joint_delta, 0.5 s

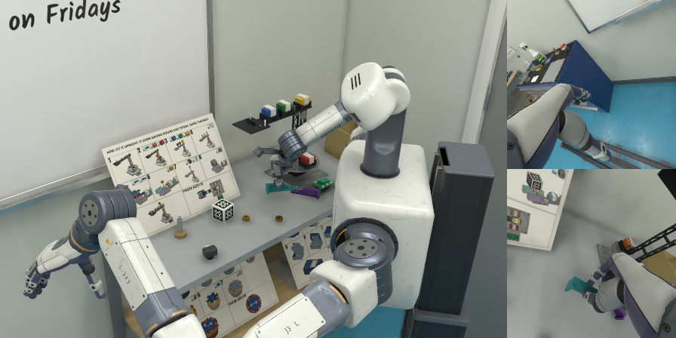R joints 40 106 -72 122 41 -62 111, 337 -576 81, 1 0 -100, 37 -93 0, 0, tips 15 35 123, 16 57 125, 7 44 64, -10 41 57, -22 41 52. L joints 80 55 -52 100 65 -91 36, 599 309 332, 0 0 -100, -100 0 0, 96, tips 15 12 123, 21 -106 124, 4 -106 125, -13 -107 122, -28 -104 102. Torso joints 629. Base. Camera 121 1047 1039, 16 -86 -48, -98 -19 1

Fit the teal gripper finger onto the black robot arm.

R547656613563688587229499t501512496i502488496m500501499r500501499l500501499 L500500500499500500500500 B500500500
